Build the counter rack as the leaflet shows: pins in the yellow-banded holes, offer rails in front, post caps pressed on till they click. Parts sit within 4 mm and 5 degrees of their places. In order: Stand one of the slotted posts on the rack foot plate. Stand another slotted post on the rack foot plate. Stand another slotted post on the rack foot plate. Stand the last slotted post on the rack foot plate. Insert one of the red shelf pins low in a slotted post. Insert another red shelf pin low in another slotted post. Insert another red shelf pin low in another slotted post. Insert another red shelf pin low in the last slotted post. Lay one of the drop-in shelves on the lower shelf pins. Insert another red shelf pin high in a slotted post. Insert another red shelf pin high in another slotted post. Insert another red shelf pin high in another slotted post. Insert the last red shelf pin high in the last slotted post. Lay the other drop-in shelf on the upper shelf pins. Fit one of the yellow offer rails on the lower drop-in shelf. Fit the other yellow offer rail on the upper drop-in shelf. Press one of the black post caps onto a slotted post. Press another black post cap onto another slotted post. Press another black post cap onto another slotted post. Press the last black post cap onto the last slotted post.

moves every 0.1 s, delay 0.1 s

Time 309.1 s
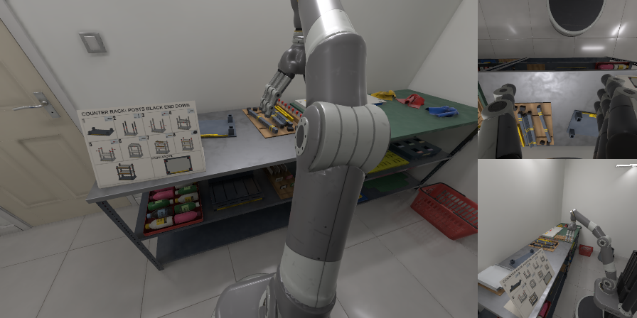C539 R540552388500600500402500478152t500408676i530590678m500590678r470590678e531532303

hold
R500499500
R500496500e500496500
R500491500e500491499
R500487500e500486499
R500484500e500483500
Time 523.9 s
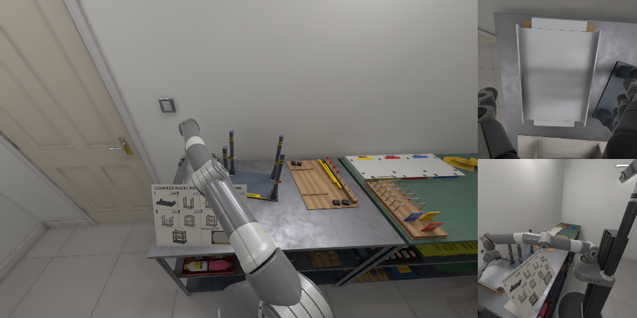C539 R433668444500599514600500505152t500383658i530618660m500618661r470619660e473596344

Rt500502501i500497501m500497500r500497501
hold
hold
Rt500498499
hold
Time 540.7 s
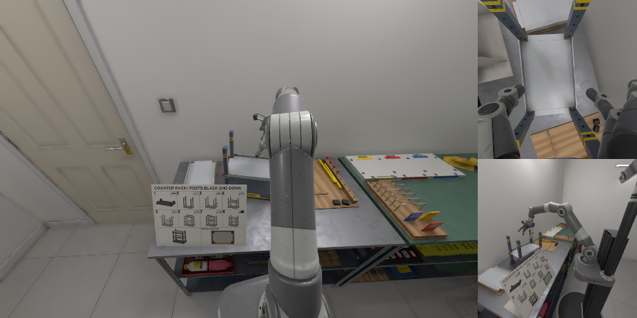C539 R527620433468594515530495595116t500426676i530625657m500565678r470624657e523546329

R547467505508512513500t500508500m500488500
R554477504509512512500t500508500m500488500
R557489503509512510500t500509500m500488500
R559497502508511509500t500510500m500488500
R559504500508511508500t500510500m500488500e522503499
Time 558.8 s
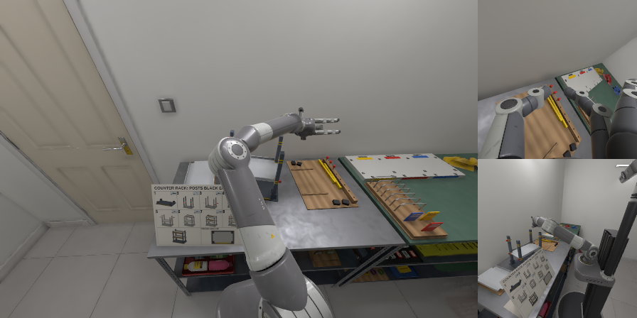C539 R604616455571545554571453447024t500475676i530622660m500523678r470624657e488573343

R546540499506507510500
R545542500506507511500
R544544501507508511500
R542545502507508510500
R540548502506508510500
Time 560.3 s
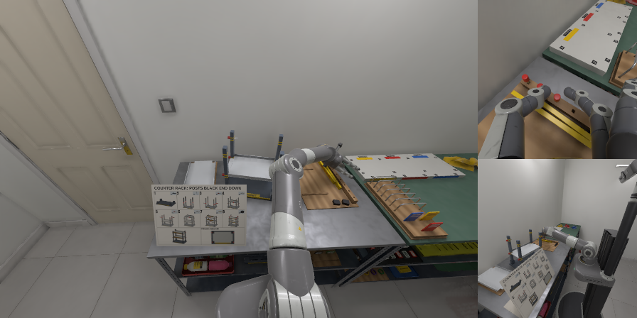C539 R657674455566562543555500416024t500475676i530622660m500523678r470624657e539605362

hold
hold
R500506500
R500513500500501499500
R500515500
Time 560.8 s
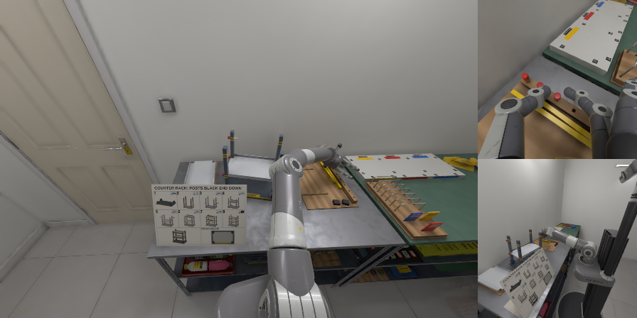C539 R657676455566562543555500416024t500475676i530622660m500523678r470624657e540605362

R499512501
R500509500
R500509500
R500506500
hold
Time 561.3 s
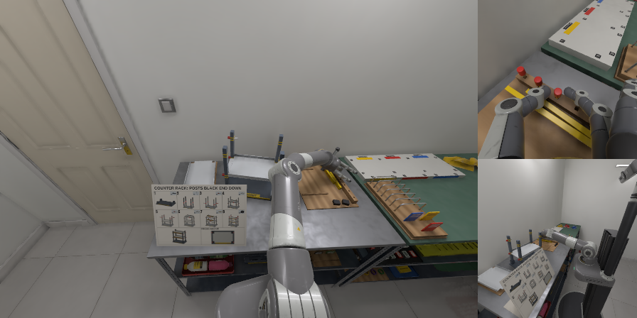C539 R657682455566561543554500416024t500475676i530622660m500523678r470624657e540610363

hold
Rt500505500i500503497m500495500
Rt500506500m500494500
Rt500506500m500494500
Rt500506500m500494500
Rt500506500m500494500
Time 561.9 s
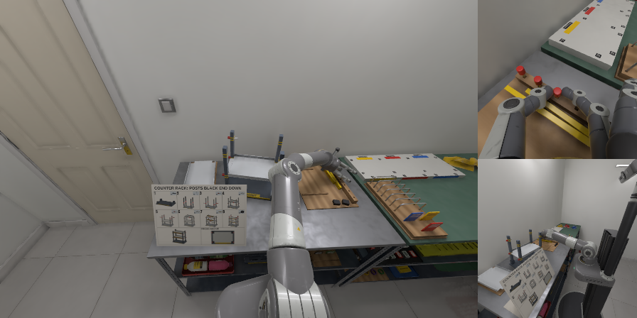C539 R657682455566561543554500416014t500480676i530621660m500518679r470624657e540610363

Rt500508497i500502498m500487495r500498502
Rt500515493i500499501m500475488r500494505
Rt500521489i500495504m500466481r500493506
Ri500493505r500492506
Rt500522490i500492506m500465482r500492506
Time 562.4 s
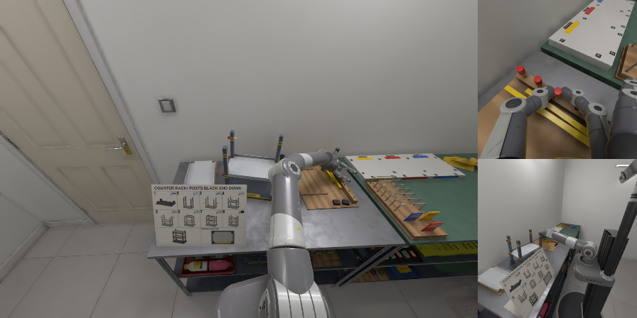C539 R657682455566561543554500416009t500483676i530618663m500516679r470620661e540610363

Ri500492506r500492506
Ri500492505m500466482r500492505
Ri500495503r500492505
Rr500492505
R500498500i500496502r500492505
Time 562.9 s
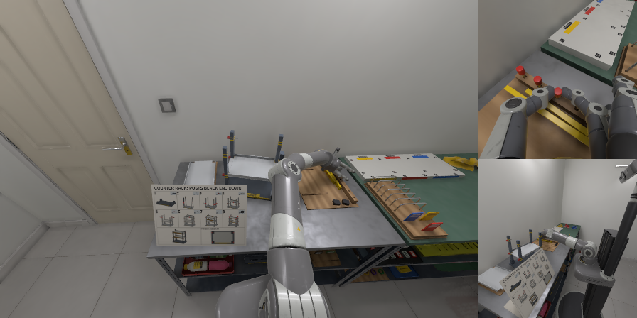C539 R657682455566561543554500416008t500484675i530606671m500516678r470607670e540610363

R500491500
R500483500i500495503
R499480500i500495502
R499482500
R500490500
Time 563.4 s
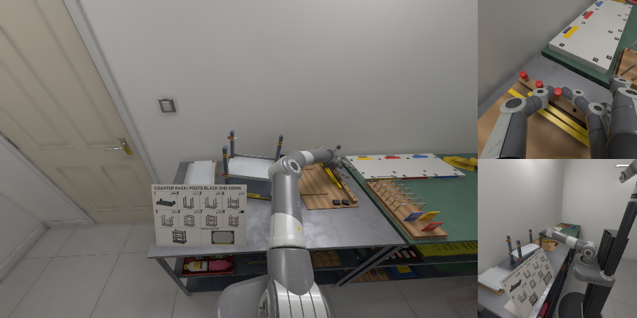C539 R657676455566561543554500416008t500484675i530601674m500516678r470600675e539607363

Ri500496502
hold
hold
R495487501498499500500
R489474504496497500500
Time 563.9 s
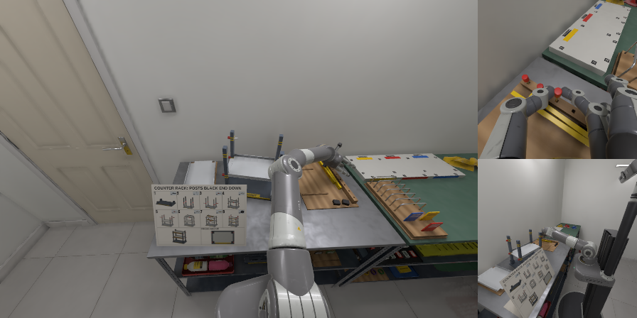C539 R657674455566561543554500416008t500484675i530595676m500516678r470600675e539606362

R479463508493493500500
R470458511489491500500
R464455513487489500500
R460456515486488499500
R458459513485488499500
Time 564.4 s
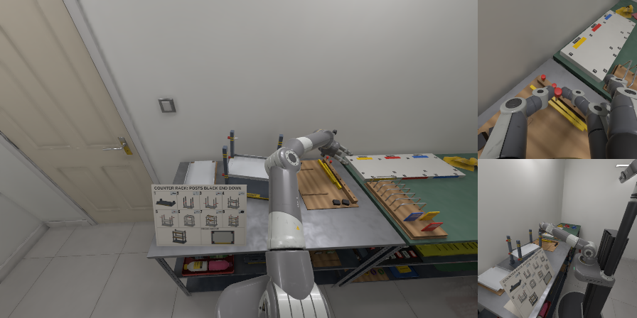C539 R644655459561568542565487425008t500484675i530595677m500516678r470600675e534594360

R454463511485488498500
R451466509487489497500
R448469506488490496500
R445472504488490496500
R444476502488490495500t500521491m500465481
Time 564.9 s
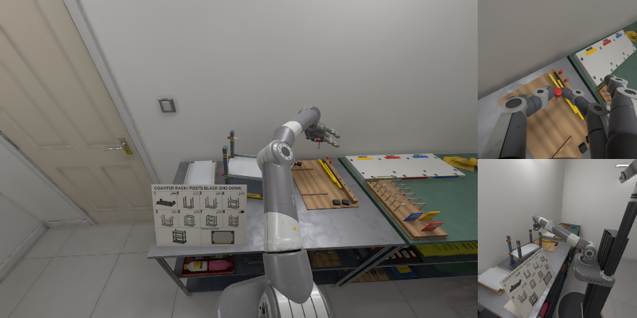C539 R618635465556574537578467447008t500484675i530595677m500516678r470600675e525585357

R444478501489491494500
R442481499489491494500e467497494
R441482498489491494500
R441484497490492493500
R441485496491492493500
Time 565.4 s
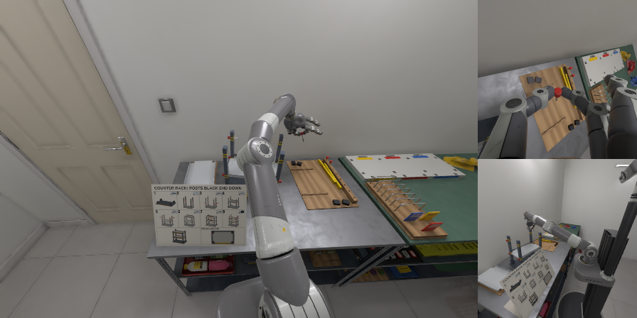C539 R587623465558575532581450470008t500484676i530595677m500516678r470600675e507581353

R441487495491491493500
R440489493491490493500
R440491492491490492500
R440492491491490491500
R440493489491489491500
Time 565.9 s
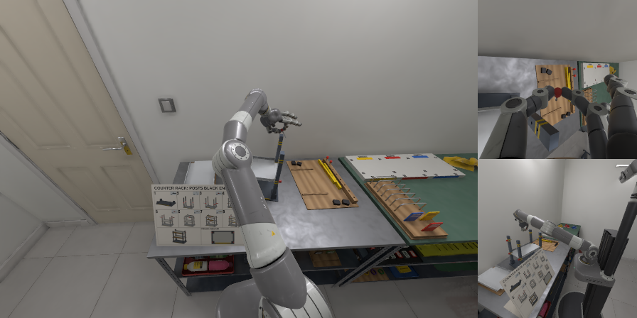C539 R555616462562572531577436494008t500484676i530595677m500516678r470600675e488578345

R440496487491489491500
R440498486492488491500
R441501485492487490500e464504474
R442502483493487490500
R442505481493487490500
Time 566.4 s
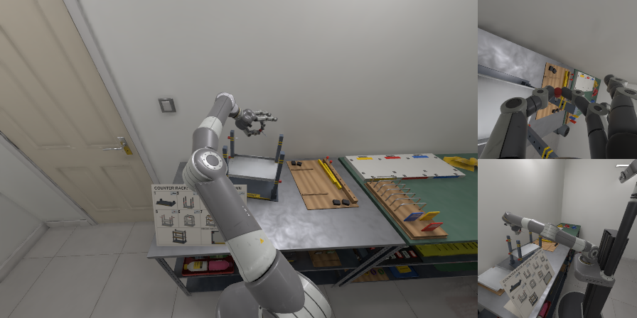C539 R522614455567565535562425521008t500484676i530595677m500516678r470600675e469578333

R443506479493488490500
R444506477494489490500
R445507476495489489500
R446508473496490489500
R448509471497491490500
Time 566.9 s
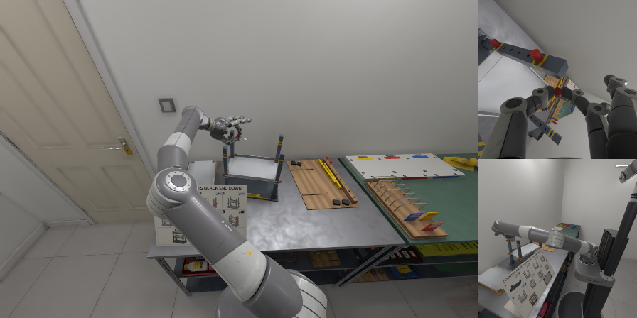C539 R491617444569556545539418542008t500484676i530595677m500516678r470600675e452580314

R450510469498492490500
R452511466499494490500e476521463
R455512464499494490500e478522462
R461512465500495490500e483518463
R479509473500497492500e490510471
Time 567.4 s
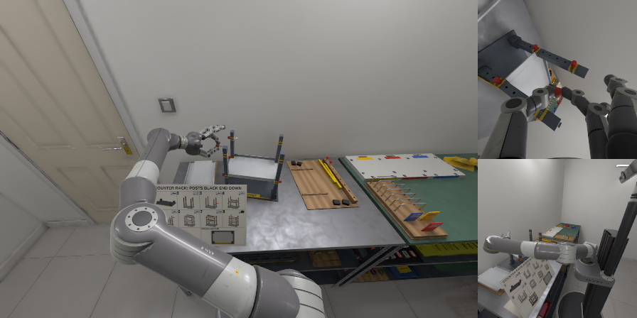C539 R463622426571544554516414549008t500484676i530595677m500516678r470600675e439588293

R496506483500498495500e494505480
R503503493e498501490
Re500500498
R501500500
hold
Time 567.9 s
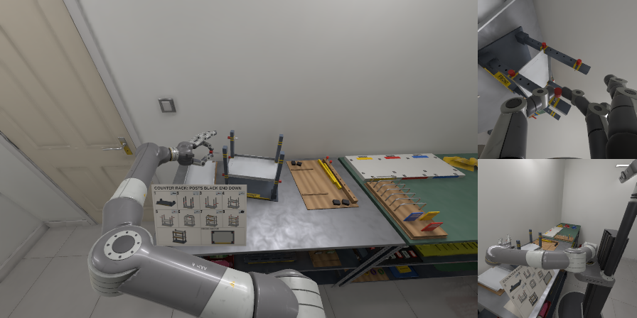C539 R458624418573538557506413549008t500484676i530595677m500516678r470600675e435591284

hold
R504502498499500500500
R508504497499500499500
R510503497
R510501498
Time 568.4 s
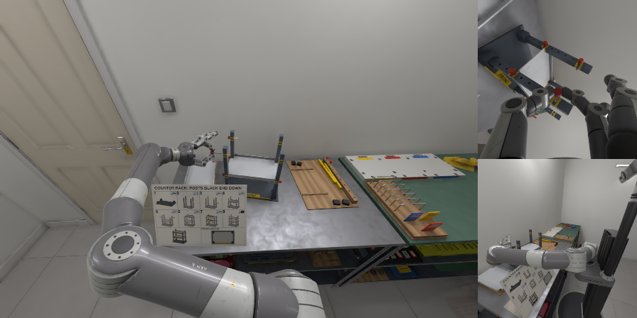C539 R460625417573538557506414550008t500484676i530595677m500516678r470600675e435591283

R509500499t500520491m500464480
R508500499
R507500499
R506499499500500500500
R506499500
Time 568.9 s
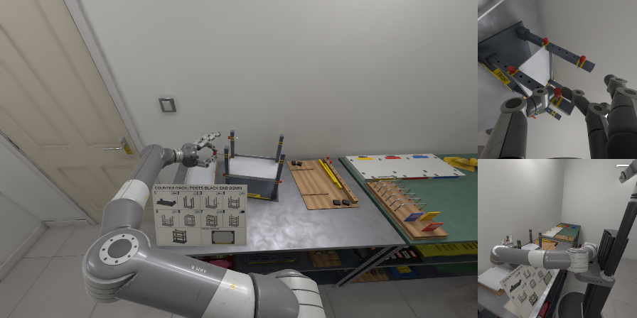C539 R463626416573538557505414550008t500484676i530595677m500515678r470600675e436590281

hold
hold
R502500501
R498500501
R495500502
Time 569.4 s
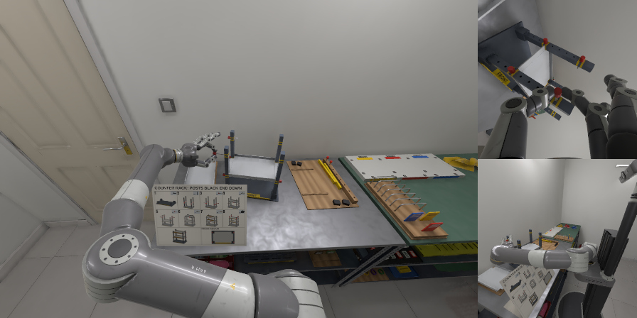C539 R463626417572538557506414550008t500484676i530595677m500515678r470600675e436590281

R493500501
R495499500
hold
R504499499
R507500498
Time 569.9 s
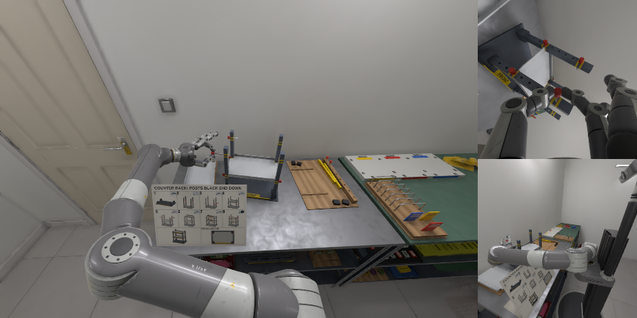C539 R460625417573538557505414550008t500484676i530595677m500515678r470600675e435591282

R509500498
R509500499
R507500499
hold
hold
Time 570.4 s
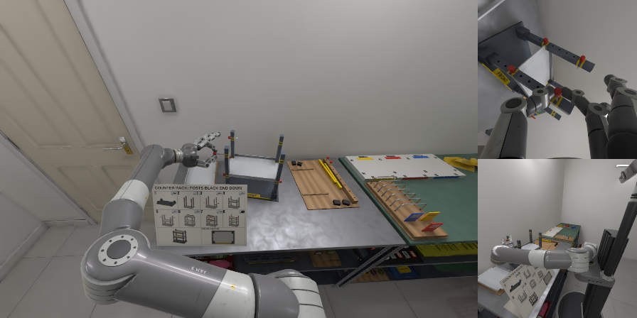C539 R463626416572538558505414550008t500484676i530595677m500515678r470600675e436589280

hold
R503499501
R499499502
R495500502
R493500501
R494501502
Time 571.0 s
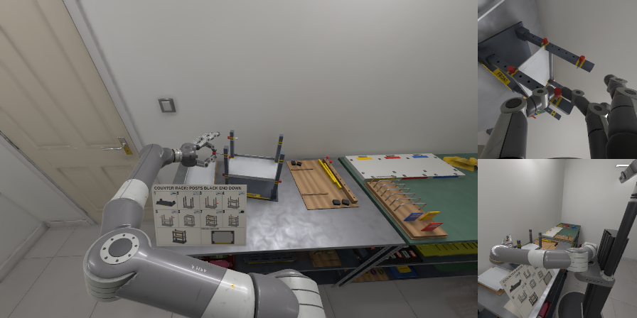C539 R462625417573538557506414550008t500484676i530595677m500515678r470600675e435590282

R499501502
R504501501
R508500499
R509500498
R509500499
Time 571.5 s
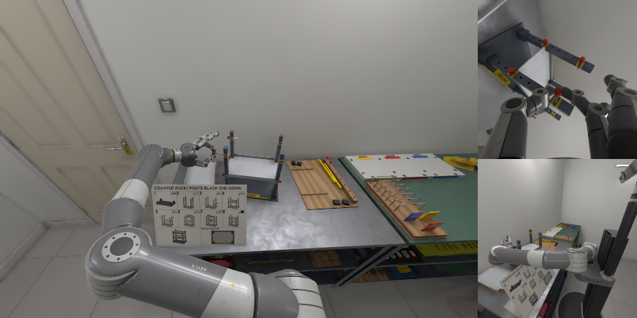C539 R462626417573538557505414550008t500484676i530595677m500515678r470600675e435590282

R505500499
hold
hold
hold
hold
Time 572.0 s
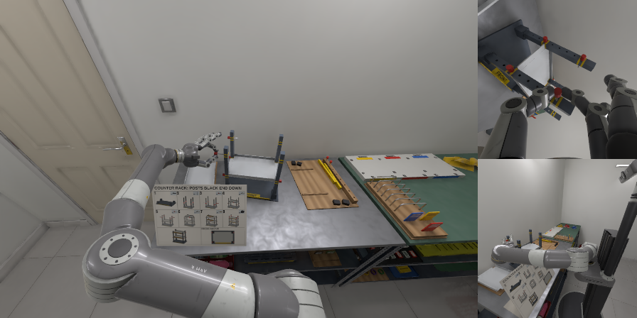C539 R464626417573538557505414550008t500484676i530595677m500515678r470600675e436590281

R507499499
R513499498
R516499497
R514500497t500515494m500472486
R508500498t500505498m500490496
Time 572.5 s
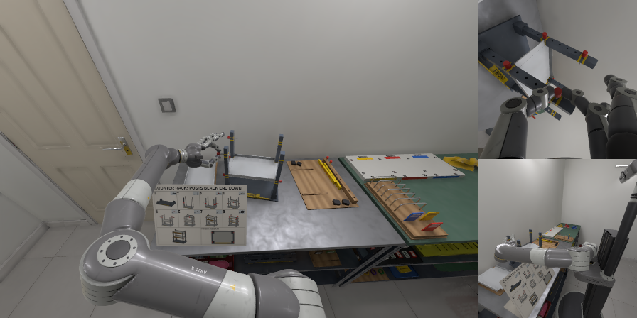C539 R468626416573538557505414550008t500484676i530595677m500515678r470600675e436588280

Rt500499500m500501500
Rt500498500m500502500
Rt500497500m500502500
Rt500496500m500503500
Rt500492499i500515492m500507499r500512493
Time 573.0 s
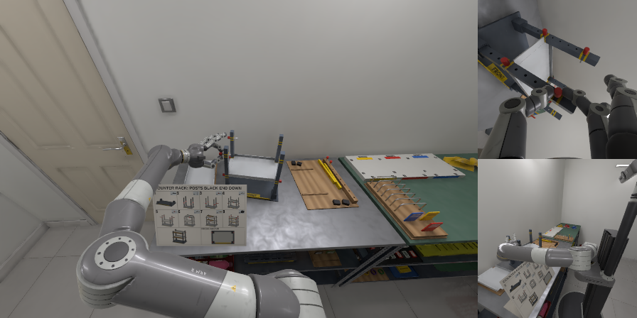C539 R471626415573538557505414550014t500481676i530595677m500519679r470600675e436588279

Rt500494500i500520488m500505499r500515491
Ri500521487r500513491
Ri500516489r500508494
Ri500511491r500506496
Rr500507494
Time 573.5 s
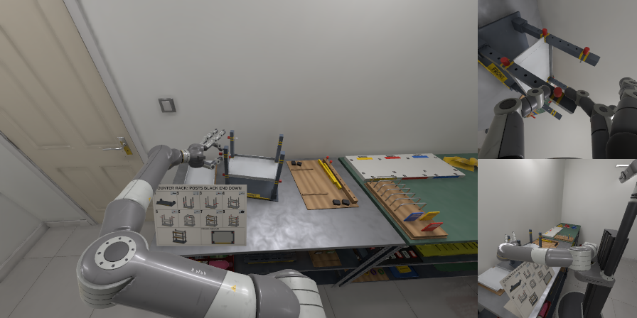C539 R471626415573538557505414550026t500475676i530618663m500524678r470612667e436588279

R499500500i500504497
R492500501r500508493
R486500502
R487503500
R492507497
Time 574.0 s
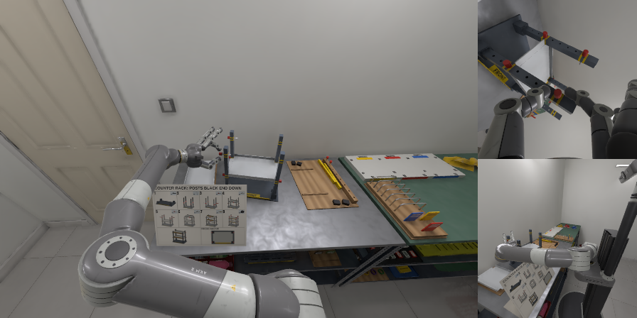C539 R467626416573538557505414550026t500474676i530625657m500524678r470622659e436589280

R497509494r500501499
R500510493
R505508494
R510504496
R510501497
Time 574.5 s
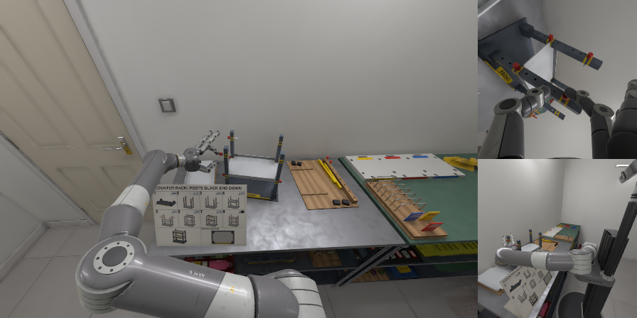C539 R466630413573538557505414550026t500474676i530624657m500524678r470624657e435591277

R508500498
R504500499
R503500500
R494500501
R486500502m500500501
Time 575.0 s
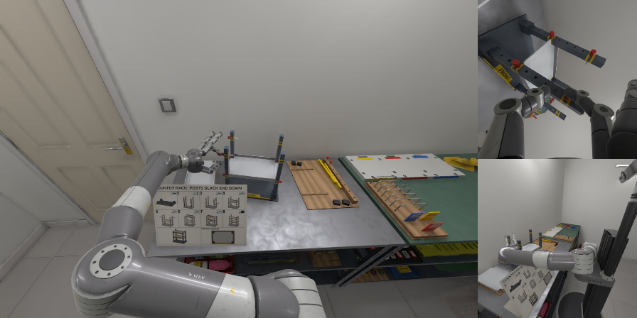C539 R469631412572538558505414550026t500474676i530624657m500524678r470624657e435590276

R488500502
hold
hold
hold
R497498506500501501500t500501500m500499499
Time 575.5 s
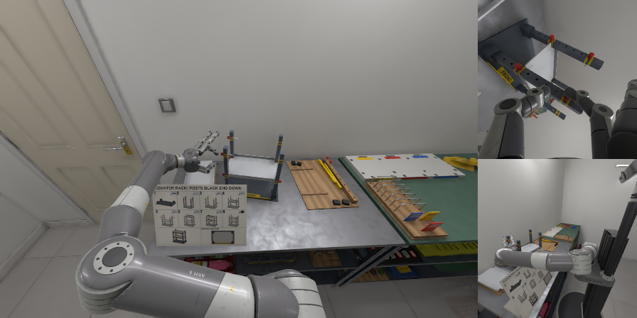C539 R465631413573538557506414550026t500474676i530624657m500524679r470624657e434591278

R497495514500504502500
R508490525499508504500
R520486534498511507500
R530483539498512509500
R536483539499511510500
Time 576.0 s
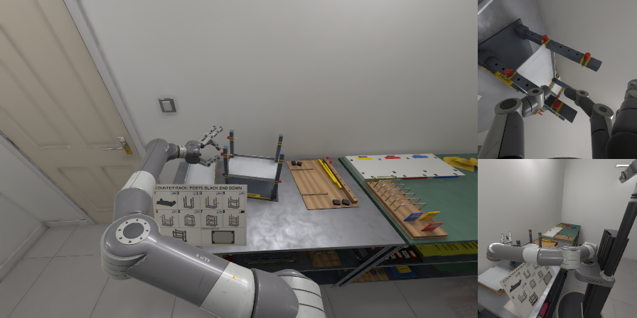C539 R468627423576543548516415550024t500475676i530624657m500523678r470624657e438590293

R541486538500510511500
R546488537502509512500
R551491535504506513500e528488535
R553495531505504514500
R554497527507502515500
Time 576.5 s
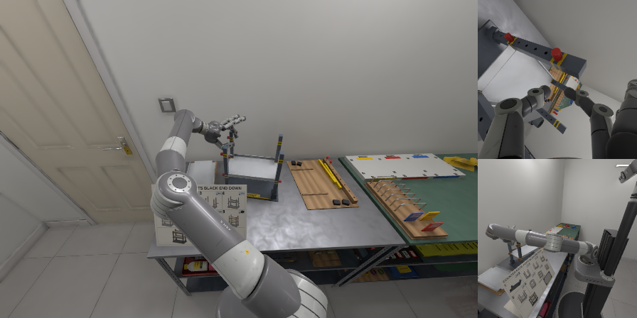C539 R491620443573559535543421543024t500475676i530624657m500523678r470625657e454585320

R556499524508500515500
R557500521509501516500
R558500519510502516500
R559500518510502516500
R559500516511503517500
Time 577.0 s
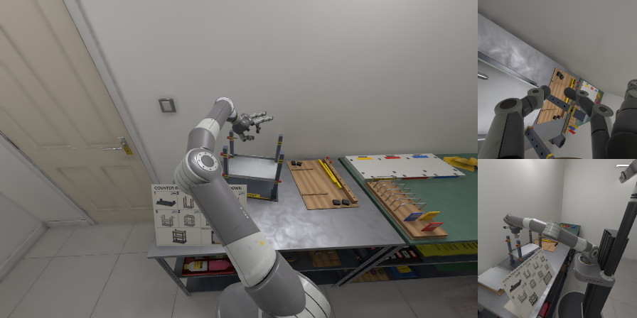C539 R521620456556572541566431530024t500475676i530624657m500523678r470625657e470572329

R560499514511504518500
R560499512512505518500
R560499510512506518500
R560501509512507517500e544487509
R561504508511507516500e543492510
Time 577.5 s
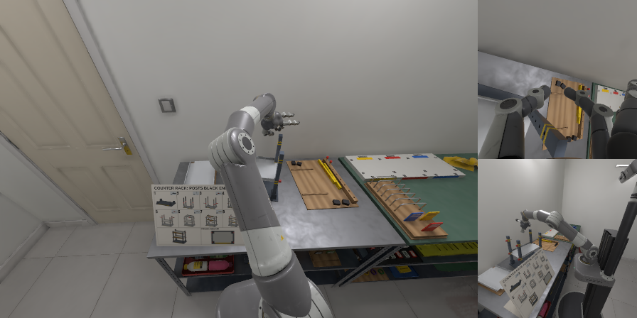C539 R554620464537578551587452511024t500475676i530624657m500523678r470625657e494561336

R560510507511507514500e544495510
R559514505510507512500e543497509
R558518503509507511500e542502509
R556522502509507509500
R555526501509507507500
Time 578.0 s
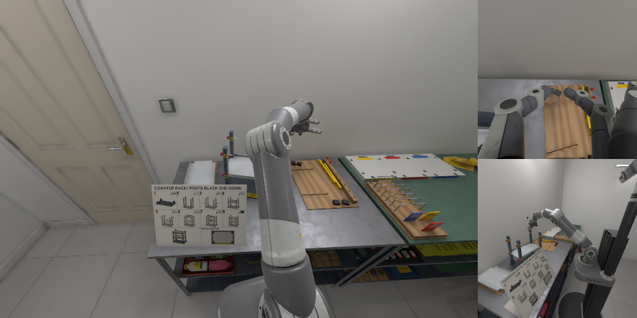C539 R586625467525575561596475491024t500475676i530624657m500523678r470625657e517560342

R554528500508508506500
R553531499507508505500
R550534499506507504500
R549535498506507503500
R549536497506507503500
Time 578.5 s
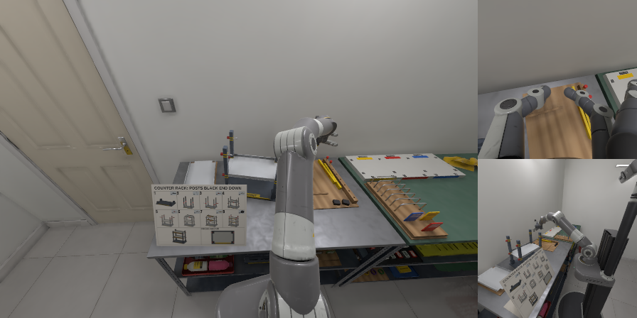C539 R616640468526570567596488475024t500475676i530624657m500523678r470625657e537567347

R549536497505507502500
R548538497505507502500
R546538498505507502500
R545538498505507502500e531535505
R540538498505506502500e528536504
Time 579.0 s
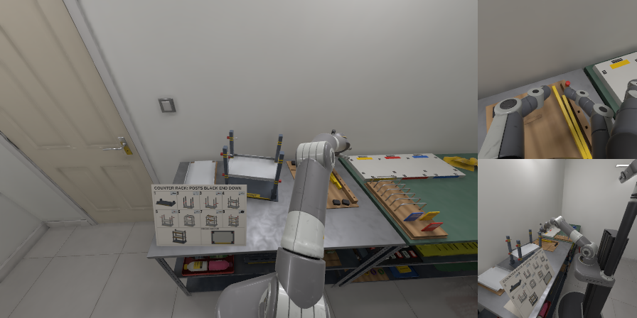C539 R643659466532565569592496462024t500475676i530624657m500523678r470625657e557582350

R529533499504505501500e523530501
R518525499e515521499
R507513499501502500500
R501505500501501500500
hold
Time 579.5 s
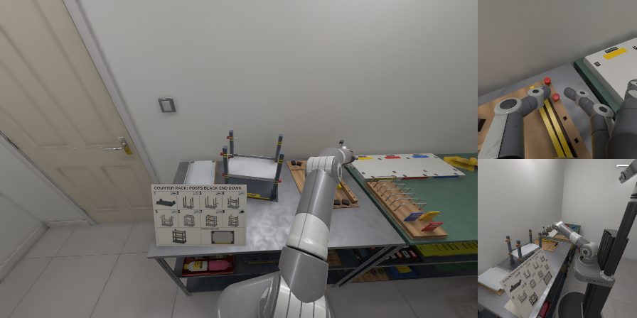C539 R657673465535562570589500455024t500475676i530624657m500523678r470625657e567596351

hold
hold
R499500500
R499503500
R499510500
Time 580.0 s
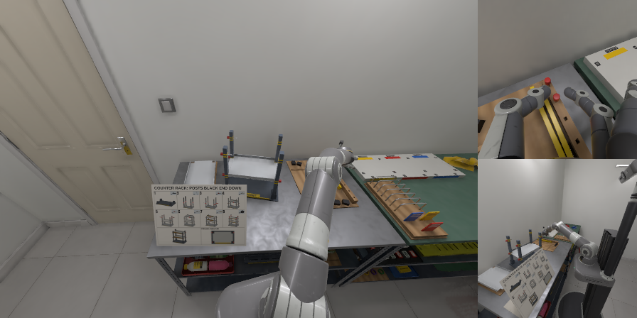C539 R657673466535561570589500455024t500475676i530624657m500523678r470625657e568596351

R499515501
R499514501
R499511500
R500510500
R501508500
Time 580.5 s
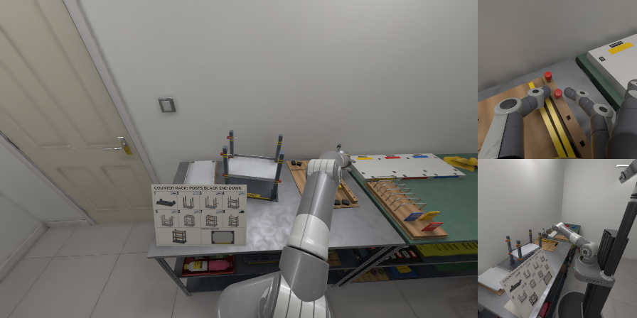C539 R656680466535562570589500455024t500475676i530624657m500523678r470625657e569599352

R500504500
hold
hold
Rt500505500m500496500
hold
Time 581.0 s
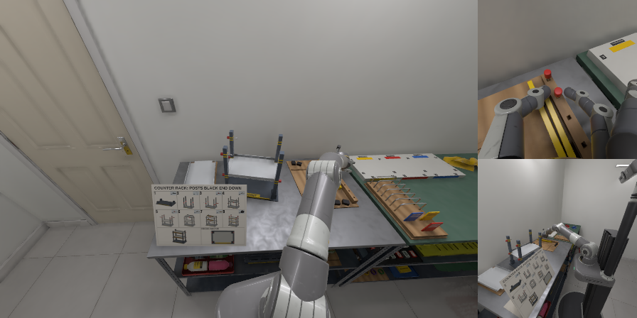C539 R656682466535561570589500455024t500475676i530624657m500523678r470625657e569600352

Rt500505500m500496500
Rt500505500m500496500
Rt500505500m500496500
Rt500505500m500496500
Rt500504499m500494498r500499501
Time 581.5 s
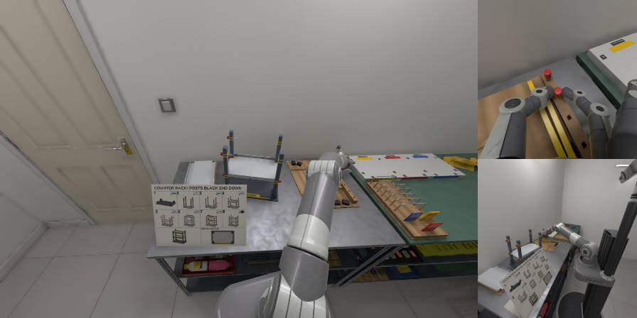C539 R656682466535562570589500455013t500482676i530624657m500518678r470625657e569600352

Rt500511495i500496504m500482492r500495505
Rt500518491i500493506m500470485r500493506
Rt500520490i500493506m500469484r500493506
Rt500520491i500492506m500468484r500492506
Ri500492506r500492506
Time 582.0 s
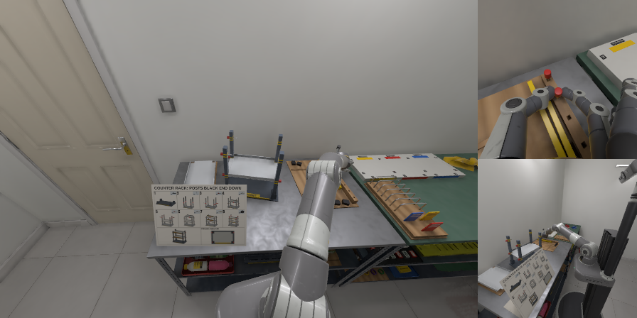C539 R656682466535562570589500455009t500485675i530618663m500517677r470618663e569600352

Ri500492506r500492506
Ri500492505r500492505
Ri500493505r500492505
hold
R500495500i500496502r500493504
